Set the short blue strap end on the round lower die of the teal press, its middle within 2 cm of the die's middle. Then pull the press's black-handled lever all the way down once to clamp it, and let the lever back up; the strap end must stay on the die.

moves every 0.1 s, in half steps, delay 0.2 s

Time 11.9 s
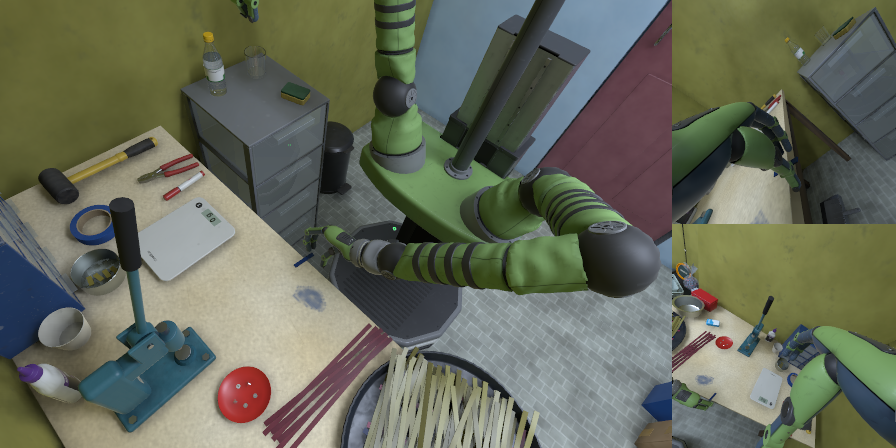C555 R486569396500600500432500427118t515472641i523610644m506610644e534563490 L509712368451587507563541434029t515479648i522437643m506433643e607605313

L502520522511494541500
L496518514508496535500
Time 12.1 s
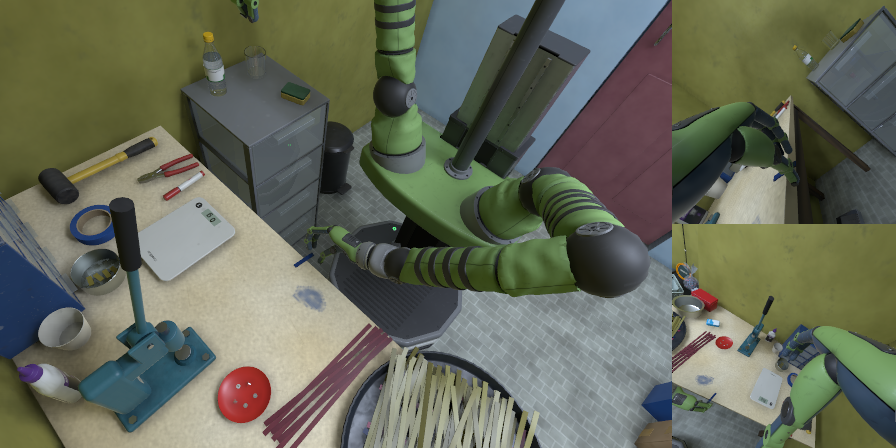C555 R486569396500600500432500427118t515472641i523610644m506610644e534563490 L509714370440580509559551437026t515478647i522438642m506435643e604610311

L487514500504496523500i500499500
L481512490503498513500
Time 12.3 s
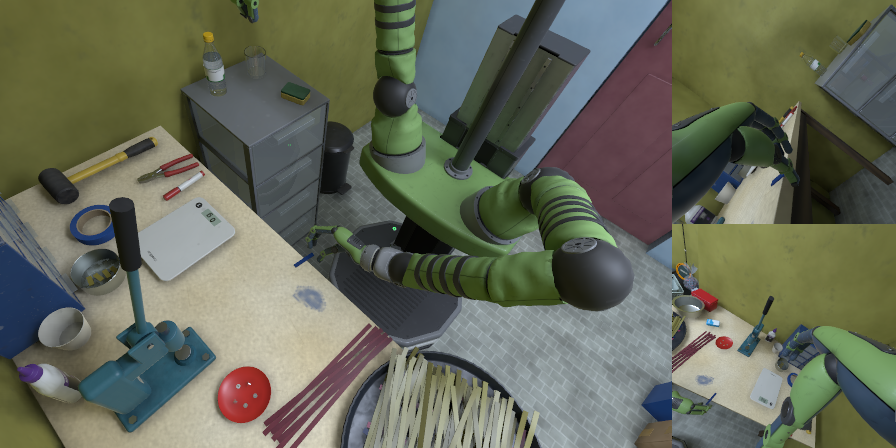C555 R486569396500600500432500427118t515472641i523610644m506610644e534563490 L508715372432572510553559439033t515483647i523435644m506434644e603617308

L479508484
L480504483
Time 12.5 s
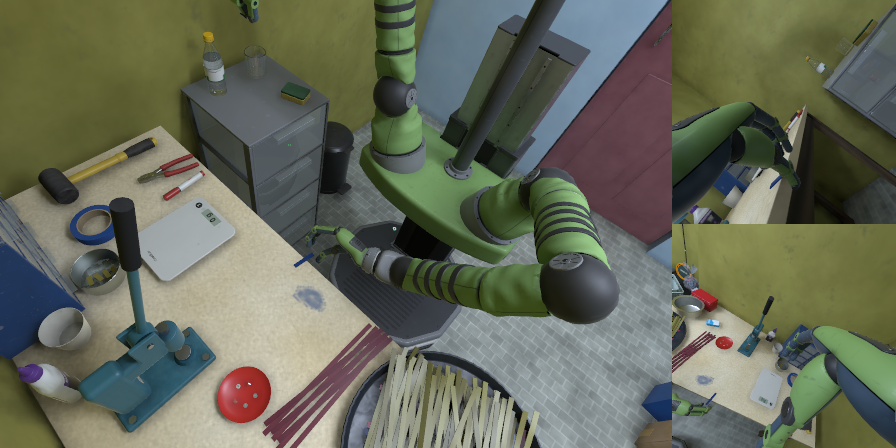C555 R486569396500600500432500427118t515472641i523610644m506610644e534563490 L507716372427567511550563441035t515484647i523434644m506434644e602621306

hold
L493500495
